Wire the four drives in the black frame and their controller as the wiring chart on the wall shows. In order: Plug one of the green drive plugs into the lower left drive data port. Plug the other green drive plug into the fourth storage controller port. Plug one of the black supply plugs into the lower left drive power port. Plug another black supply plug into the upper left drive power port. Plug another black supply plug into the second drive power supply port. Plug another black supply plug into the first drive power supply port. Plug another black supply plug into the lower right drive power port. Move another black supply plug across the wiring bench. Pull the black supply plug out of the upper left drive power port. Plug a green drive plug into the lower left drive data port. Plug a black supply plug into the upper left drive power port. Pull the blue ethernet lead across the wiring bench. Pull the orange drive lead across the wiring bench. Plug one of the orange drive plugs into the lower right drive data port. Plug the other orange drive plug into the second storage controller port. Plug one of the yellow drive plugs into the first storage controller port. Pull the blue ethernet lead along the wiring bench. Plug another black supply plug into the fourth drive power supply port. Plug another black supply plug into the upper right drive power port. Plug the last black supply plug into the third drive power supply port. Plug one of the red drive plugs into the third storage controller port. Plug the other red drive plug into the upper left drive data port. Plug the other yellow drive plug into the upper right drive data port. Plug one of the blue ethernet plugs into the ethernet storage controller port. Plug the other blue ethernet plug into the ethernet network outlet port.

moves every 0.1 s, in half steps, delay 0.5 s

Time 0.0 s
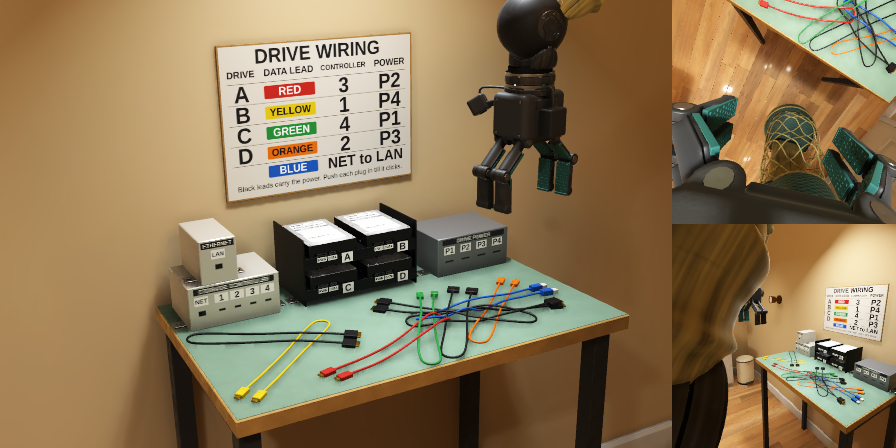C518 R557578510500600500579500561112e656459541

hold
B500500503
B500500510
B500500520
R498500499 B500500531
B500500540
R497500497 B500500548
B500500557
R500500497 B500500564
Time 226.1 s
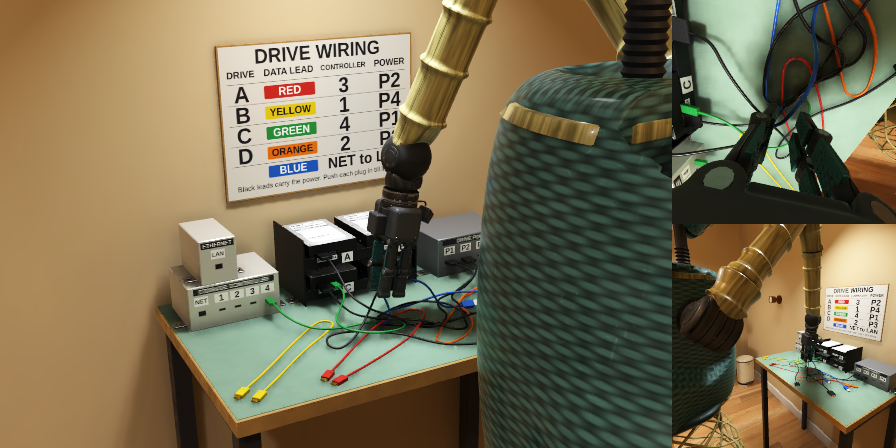C518 R517636585484598493540500408027e575472562

R507508504
hold
hold
hold
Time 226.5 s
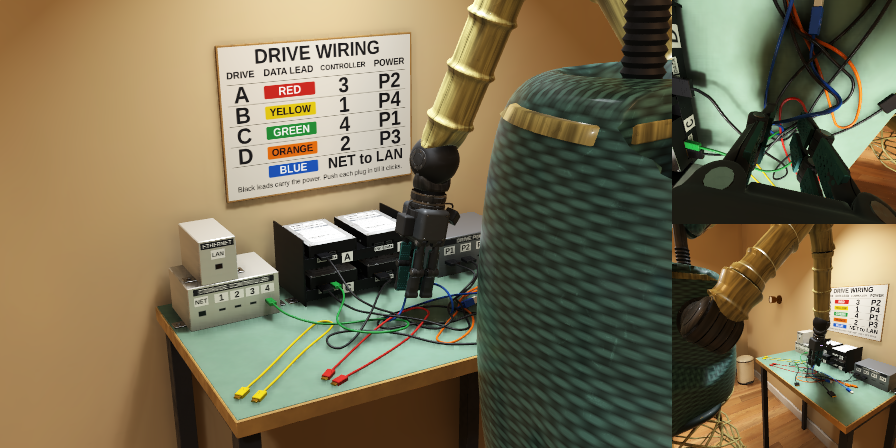C518 R529640591484598493538500407030e583474569

hold
hold
hold
R506482499500490500500
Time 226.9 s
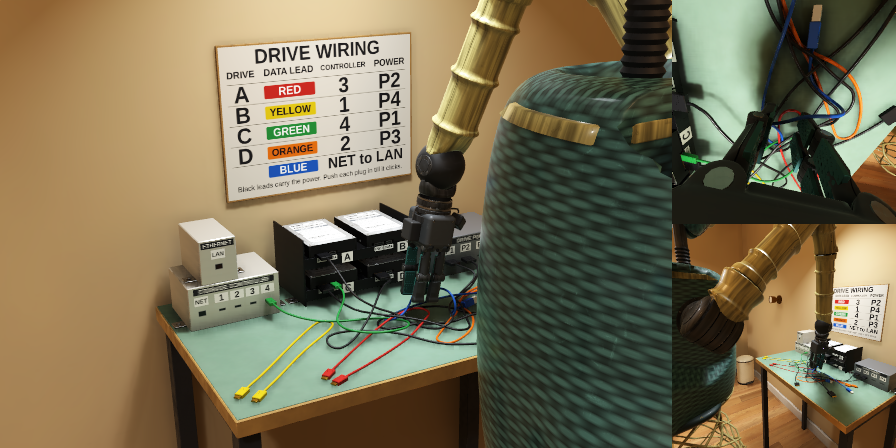C518 R531642593484598494537500407030e583476571

R514466497500478500503
R529462495501458498500
R542470491501440498500
R546482492501432498500
R546492492502434497500e553500513
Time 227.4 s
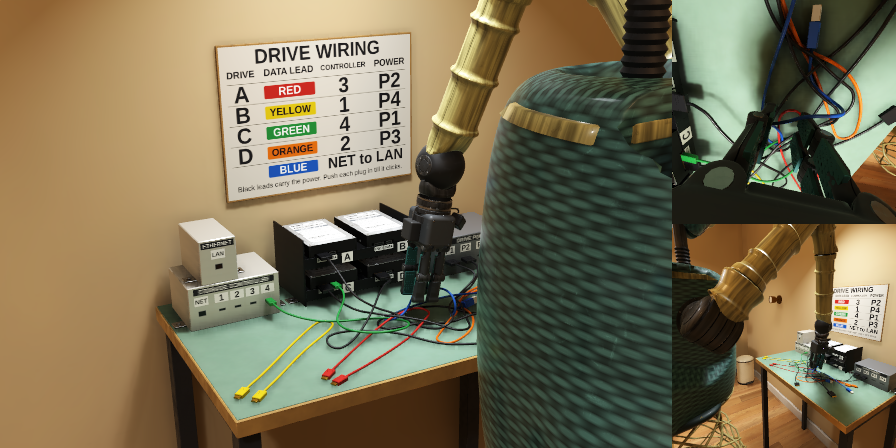C518 R531642593484599494537500407030e583476571

R540496493502442497500e542504513
R532498495501454498500
R525500495501466498500
R517502497501478498500
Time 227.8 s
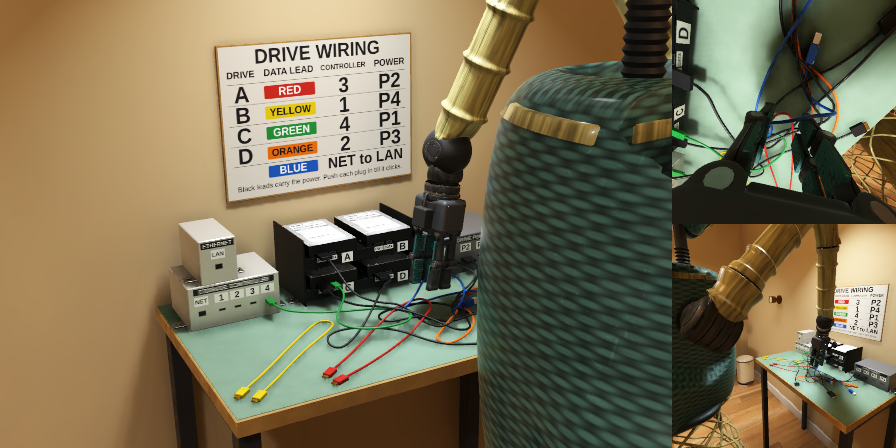C518 R537635592487599490563500422033e593472570

R506500499501490498500
hold
hold
R501500498500500500500
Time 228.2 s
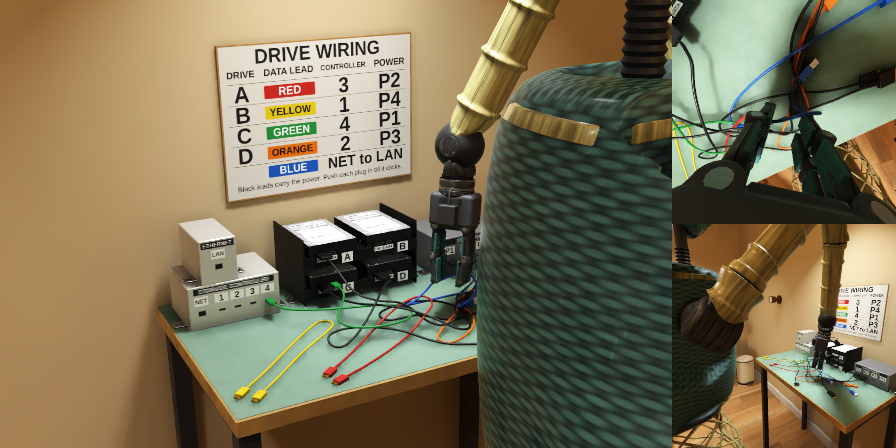C518 R546634590493599487590500456033e603472573

hold
hold
hold
R499496502500500500509
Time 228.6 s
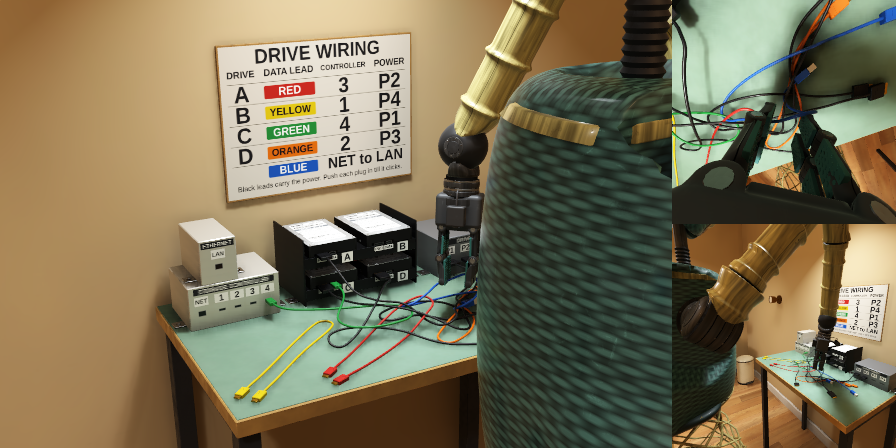C518 R548634590495599487594500466033e604472573

R496488499
R491476499500500500514
R488470497
R488468497500500500505
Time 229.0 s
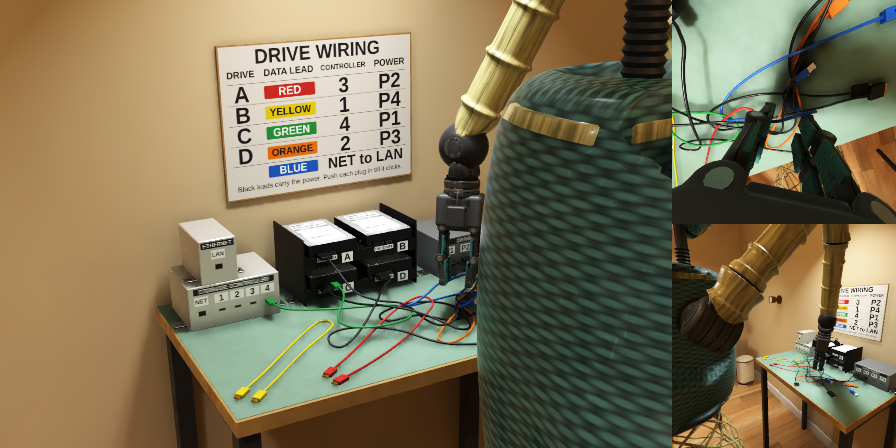C518 R548635590495599487594500466033e604472573

R489476498
R493484500
R497492498
hold
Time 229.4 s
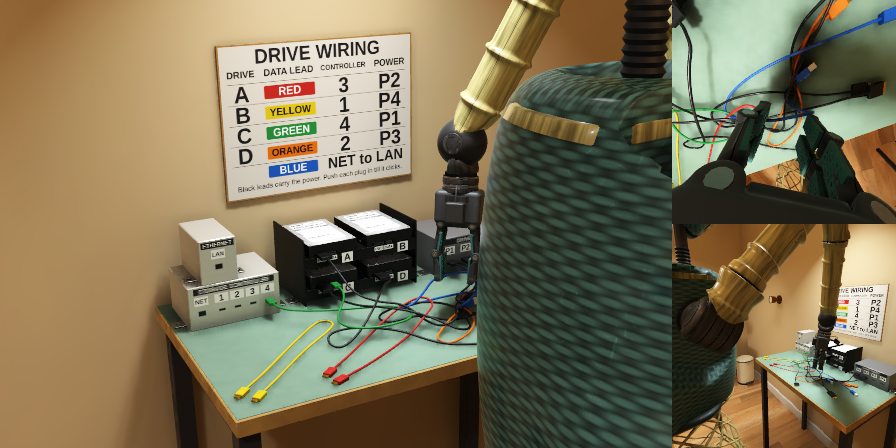C518 R547632590495599487594500466051e605471571

hold
hold
hold
hold
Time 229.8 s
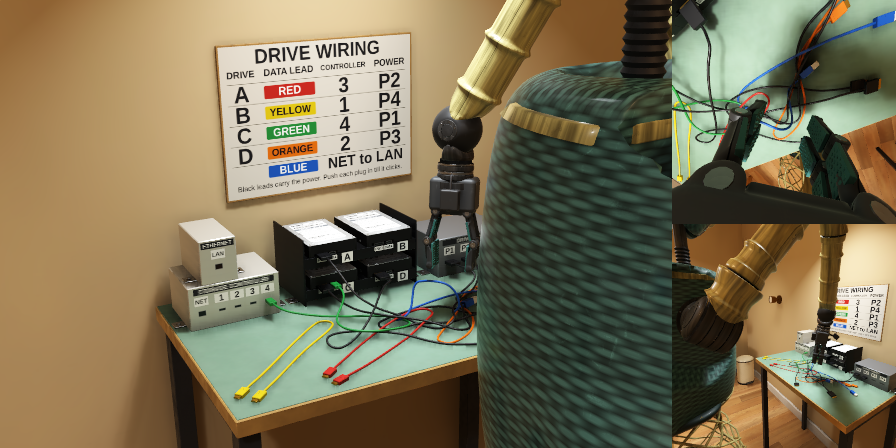C518 R545627590495599487594500466056e607468568

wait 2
R500500493501482498497e507504504
R502500482503464499500
R505502474504448501495
R506504468506436499493
R505510467506432499500
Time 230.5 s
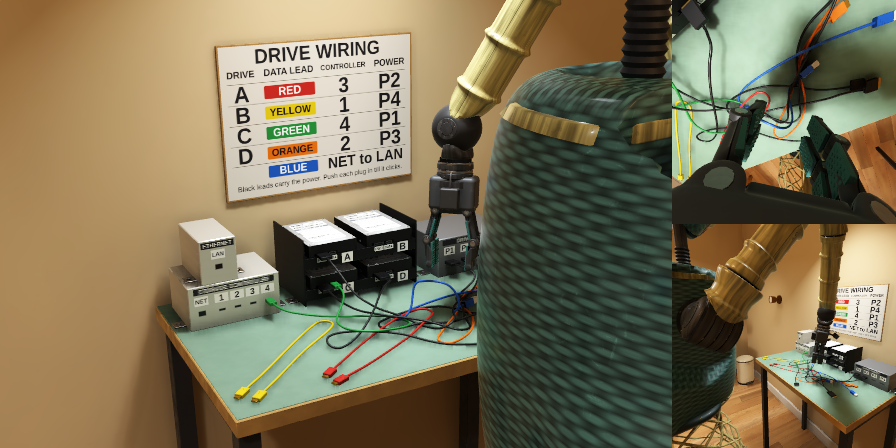C518 R545626589495599487594500466056e607468568

R504520472504434501500e495512516
R503542485502456501500
R504562498500478500500
R501564503500490500500
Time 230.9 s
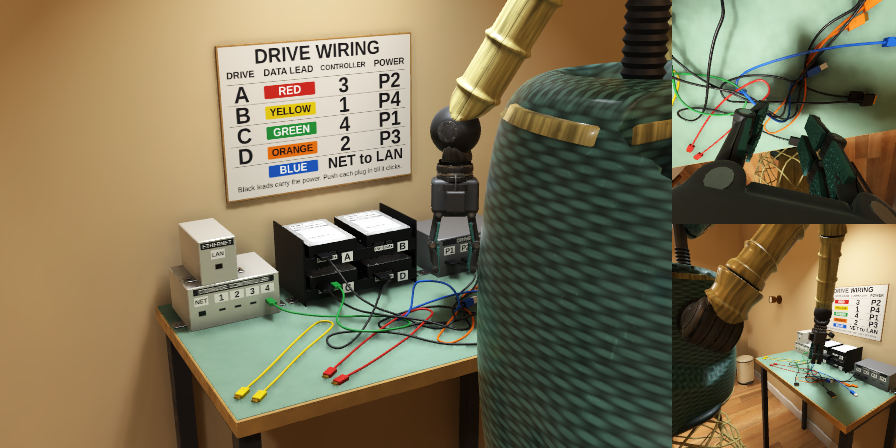C518 R546627585499599489600501496047e608469569

R499552502500494500500
R502536501
R503524499500498500460
R501512498500500500460
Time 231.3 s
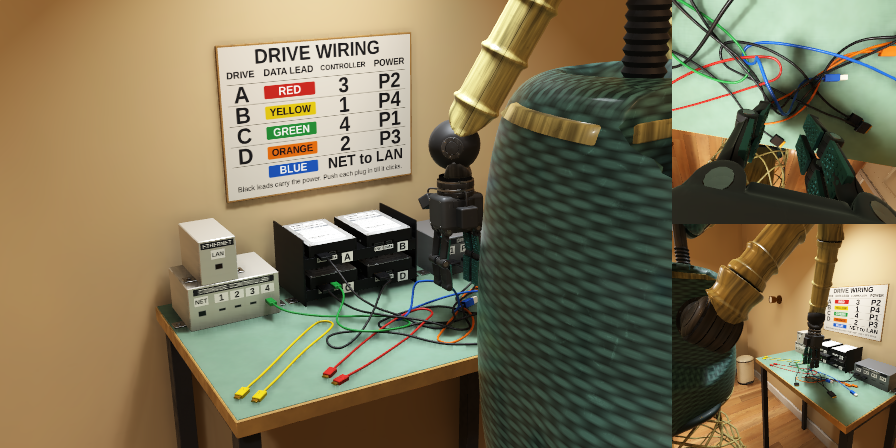C518 R547634581503600492594500535046e605471571

R500504500500500500460
R500498500502500501470
hold
hold
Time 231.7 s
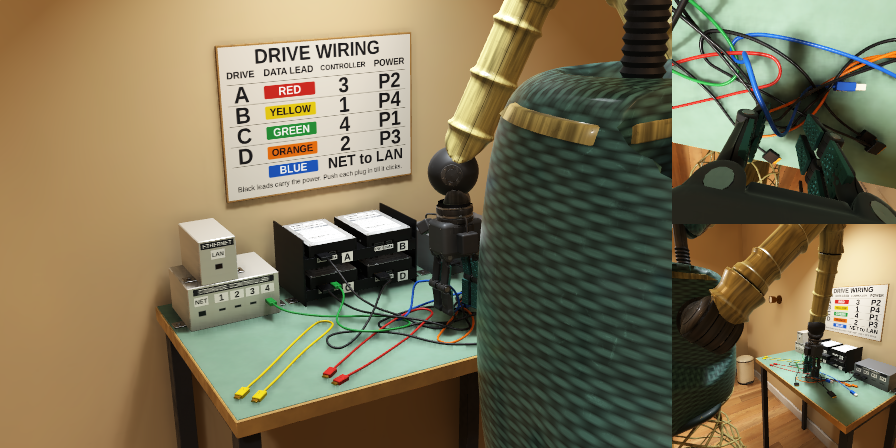C518 R547644581504600492592500539046e596477577

hold
hold
hold
hold
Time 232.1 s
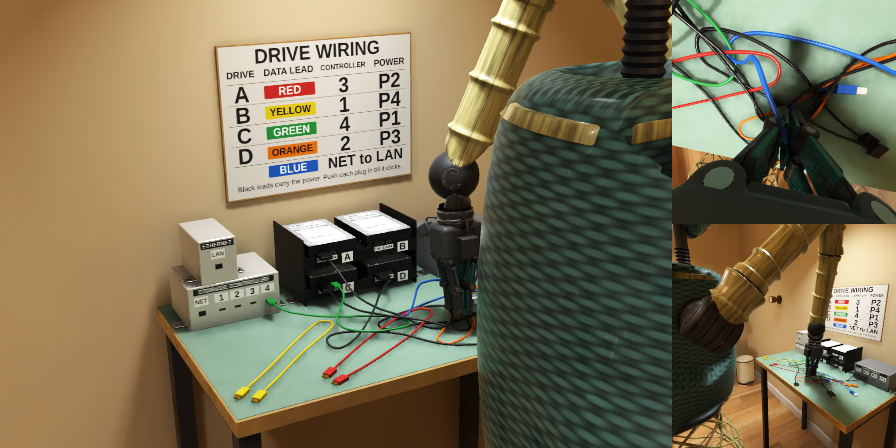C518 R547645581503600492592500539003e594478577

hold
R497484501e519496500
R496468502
R494450501
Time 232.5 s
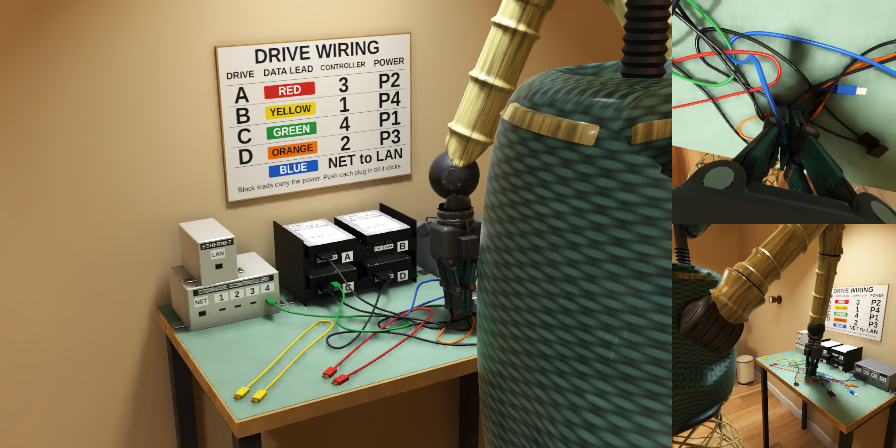C518 R547645581503600492592500539003e594478577

R490440501
R486434503
R483436503e548480481
R481436504498500499500e543484485
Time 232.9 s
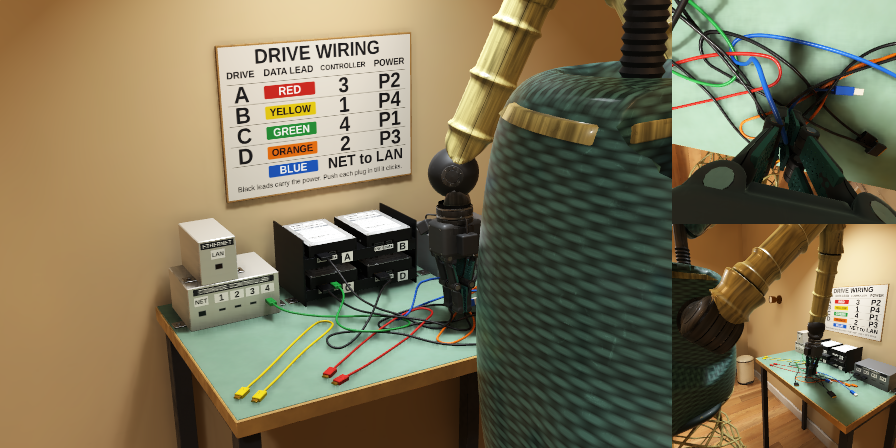C518 R547643581503600492592500539003e596477577

R478440505e533484483
R476448504e524486485
R480462501e514492490
R484470502e510492492
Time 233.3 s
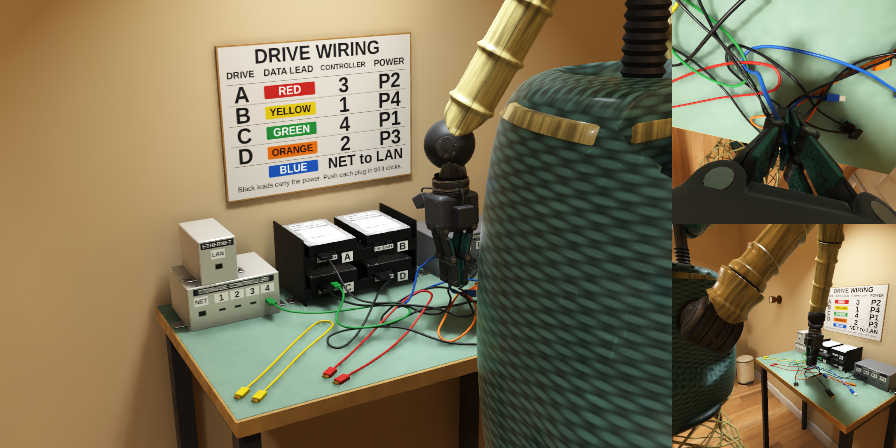C518 R544630582503600492592500539003e605472572

R489480502e508496495
R496490499
hold
hold
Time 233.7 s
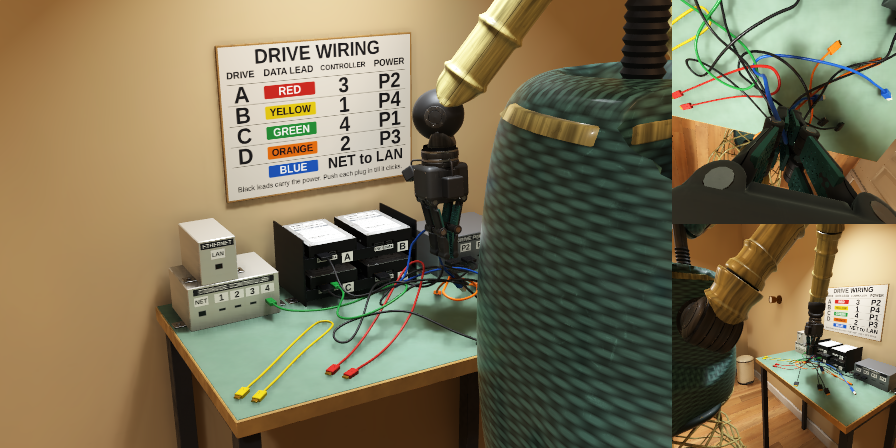C518 R540618583504600492592500539003e612468568

R498500499
hold
hold
hold
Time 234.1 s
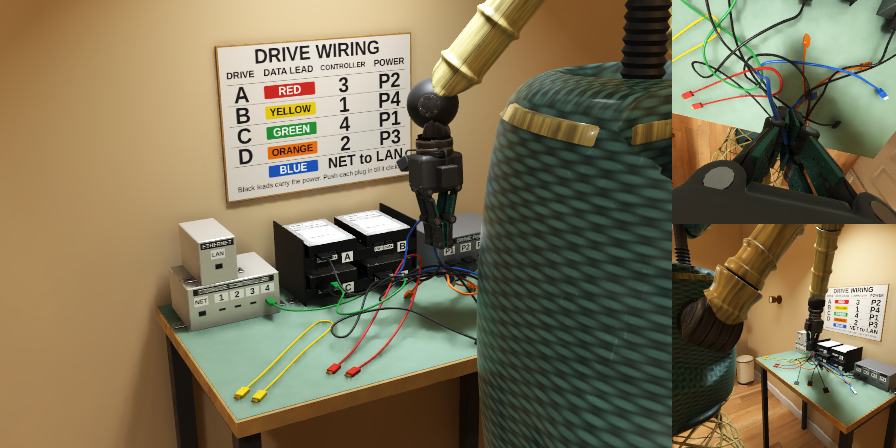C518 R538614583504600492592500539003e614467567

hold
hold
hold
hold
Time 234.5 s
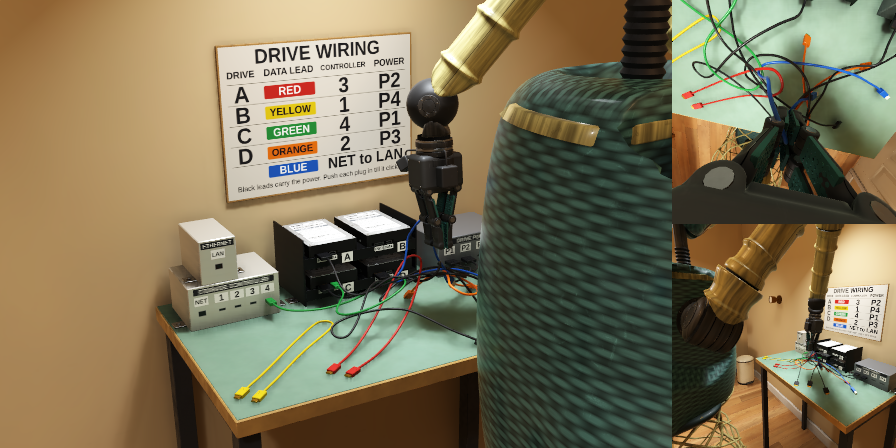C518 R538614583504600492592500539003e613467567

hold
R513500506
R527502513
R542504523
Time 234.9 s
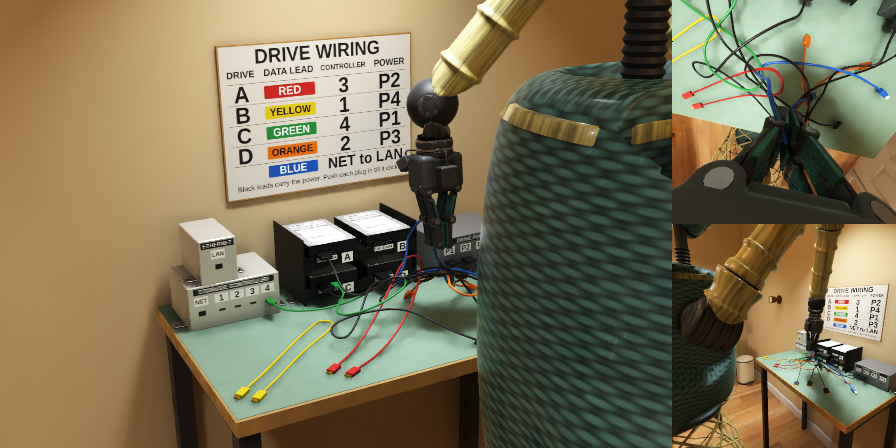C518 R538614583504600492592500539003e613467567

R551506528
R554508531e545506508
R552510529e544508510
R546512525e533508507
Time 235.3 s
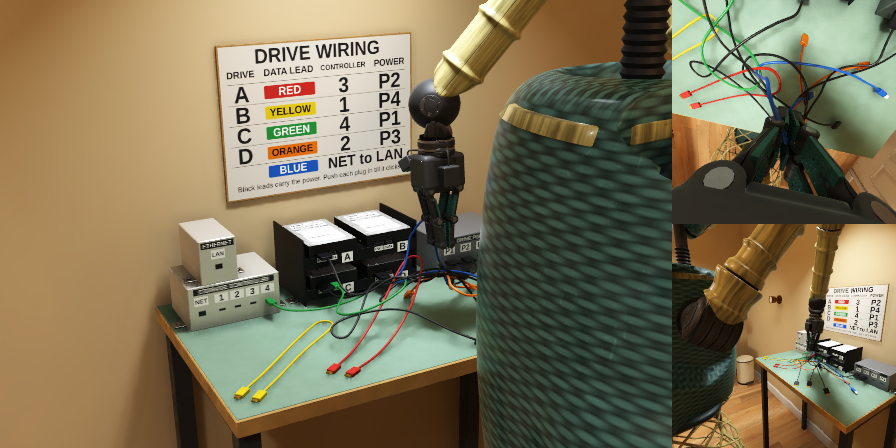C518 R540614584504600492592500539003e614467567

R536510519e522506503
R525506514e516502501
R516504508e509502501
R508502505
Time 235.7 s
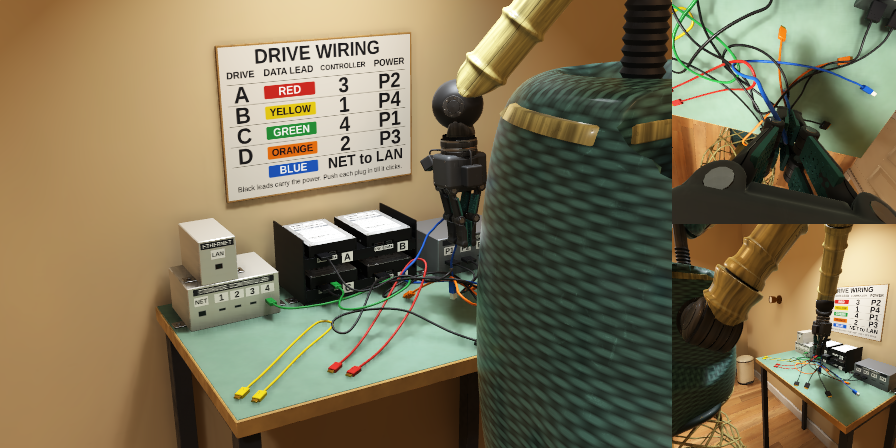C518 R551616590503600491592500539003e623468569

hold
hold
hold
hold
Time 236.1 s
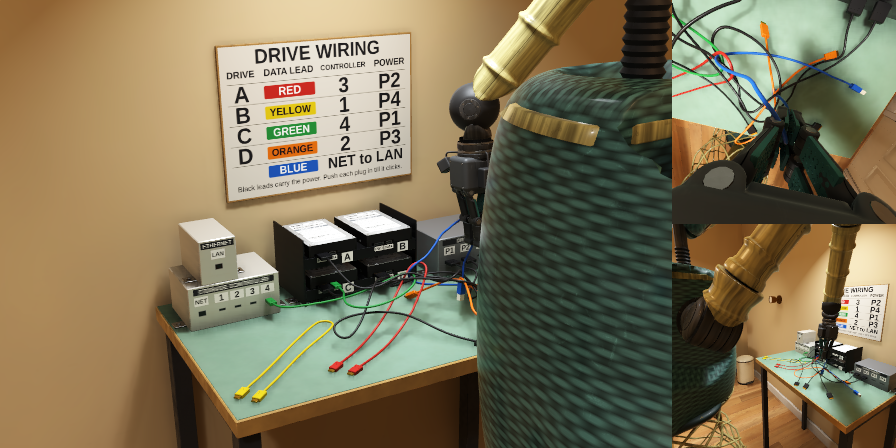C518 R558618594504600491592500539003e630470570

hold
hold
hold
R489500502
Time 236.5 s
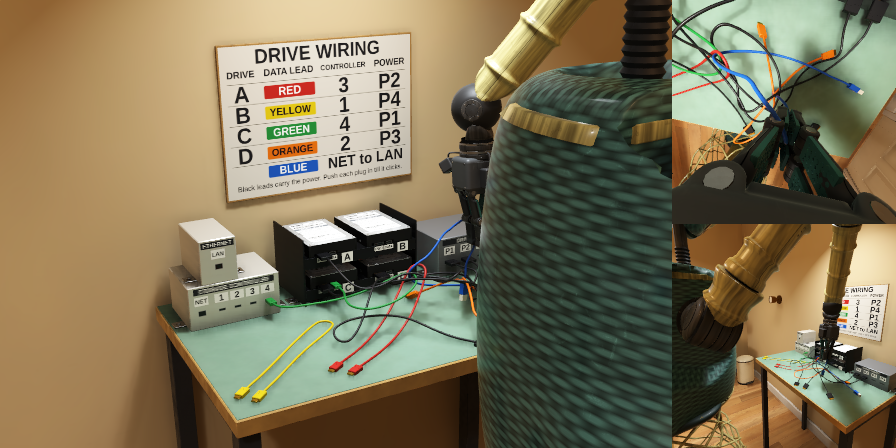C518 R559619594504600492592500539003e630470570

R476500508
R462500514
R455500518502500501500
R452500519
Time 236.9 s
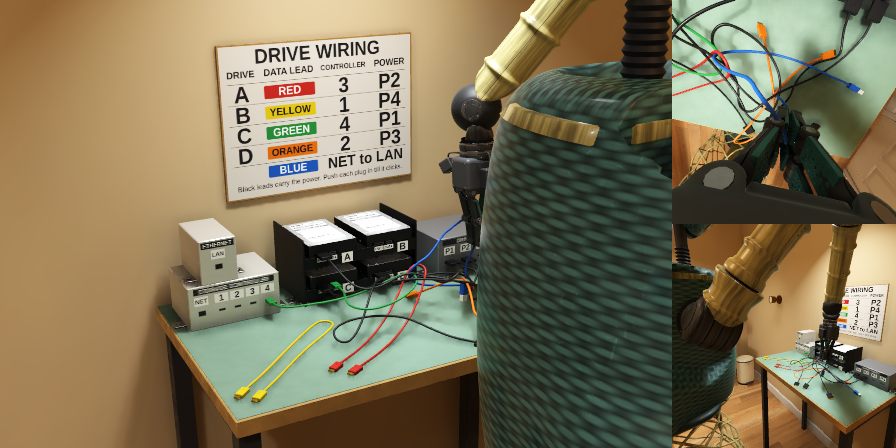C518 R559619594504600492592500539003e630470570

R455502518e471514519
R460502517
R470504514
R476502511
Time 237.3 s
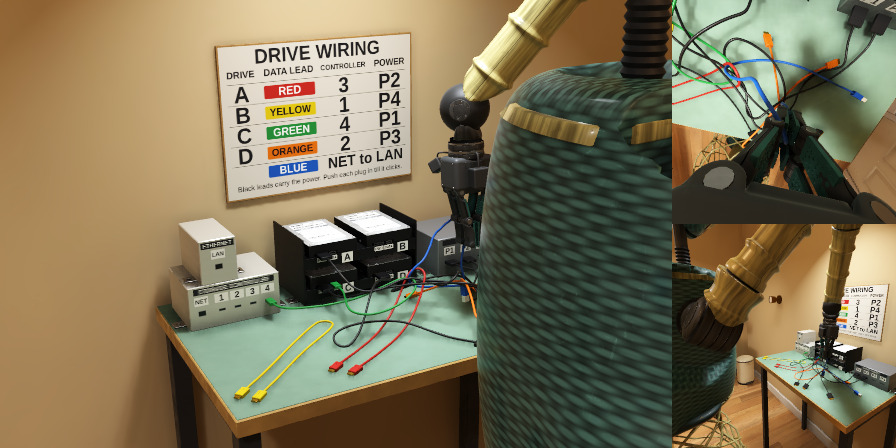C518 R553619597504600492592500539003e626471572

R484500506
R492500505
hold
hold
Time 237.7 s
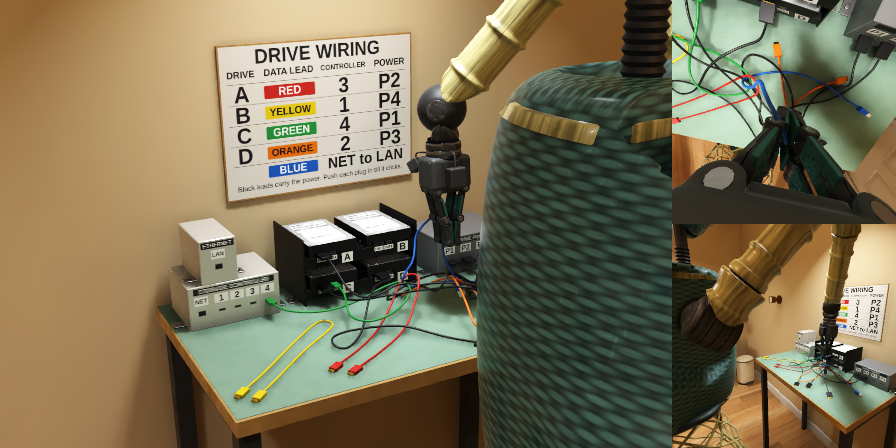C518 R544619601504600492592500539003e619474575

hold
R498498499
hold
hold
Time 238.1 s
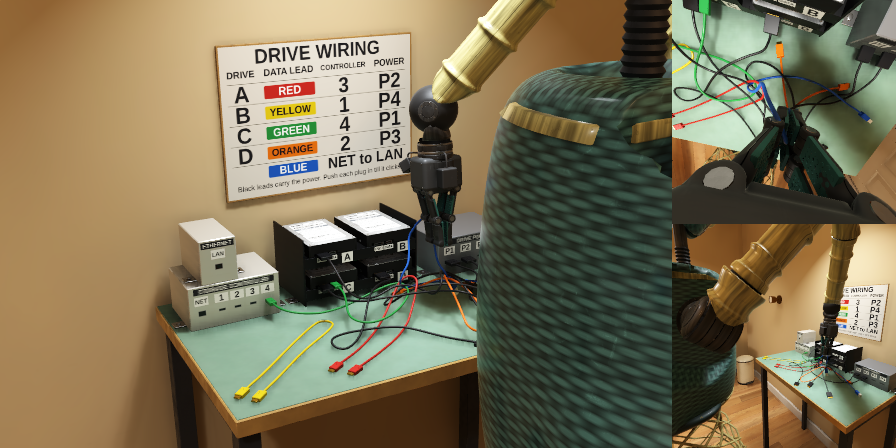C518 R541620602504600492592500539003e616475577

hold
hold
hold
hold
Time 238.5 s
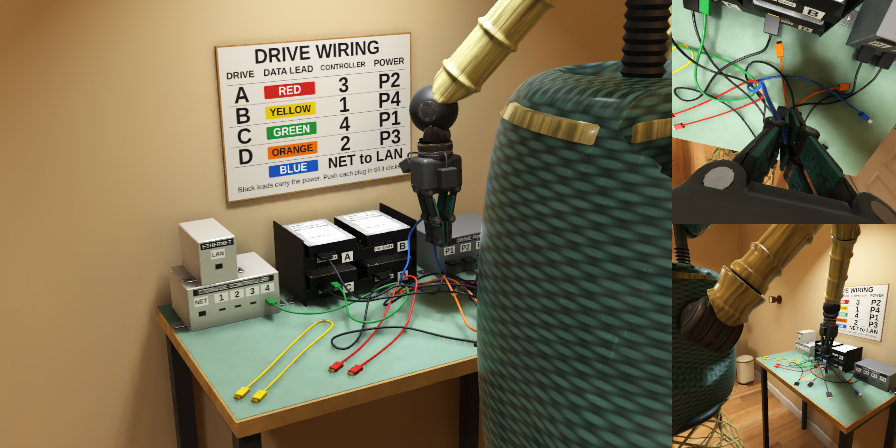C518 R541620602503600492592500539003e616475577

R495496485
R490494467
R481492449
R476490439
R472490436e476484477
R469490437
R466490439
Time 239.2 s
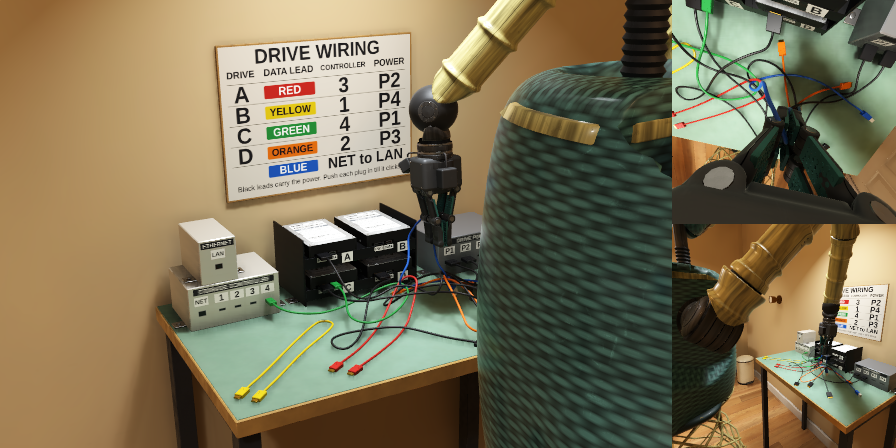C518 R540619600503600492592500539003e616474576

R463490440
R466492449
R472494463
R480496475
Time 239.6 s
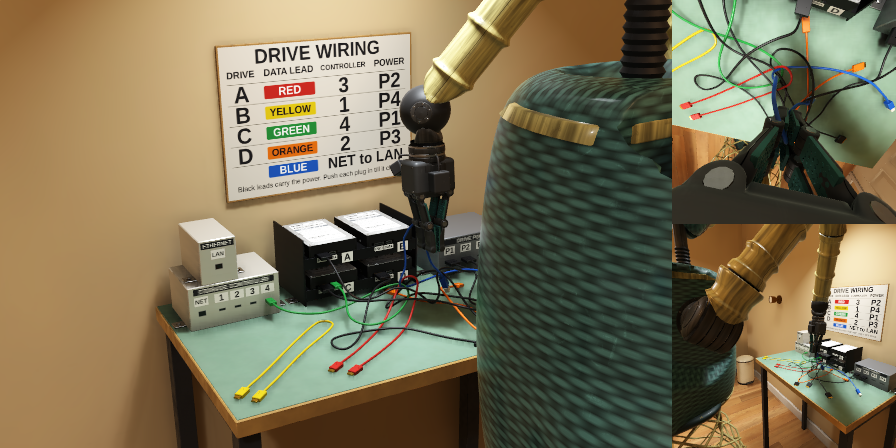C518 R535618587504600493592499539003e610470571

R486496481e494502501
Re501504506
R498498496
R498500499
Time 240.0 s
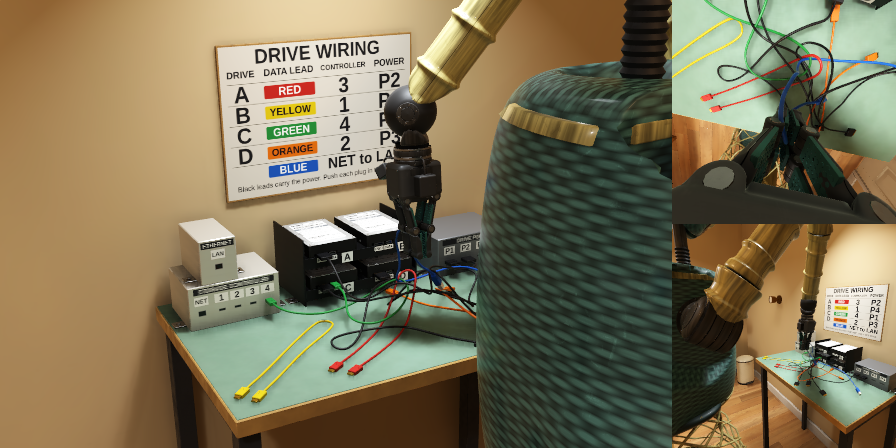C518 R527616576504600493592499539003e602466565

hold
hold
hold
hold
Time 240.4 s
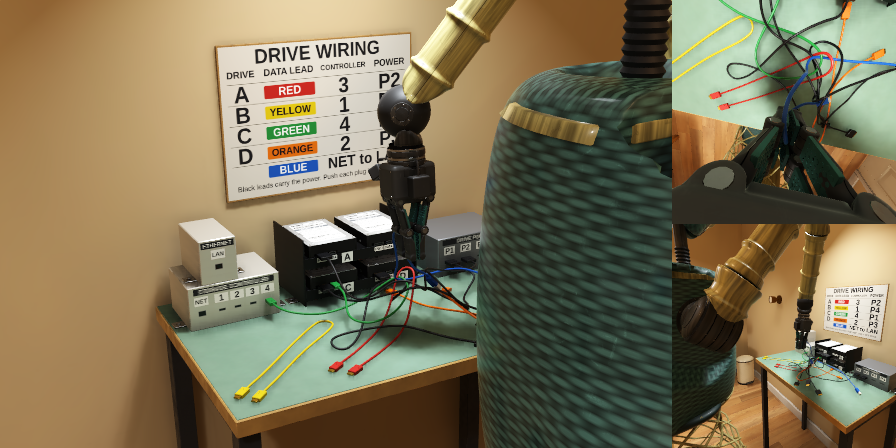C518 R525615572504600492592500539003e600466564

hold
hold
hold
hold
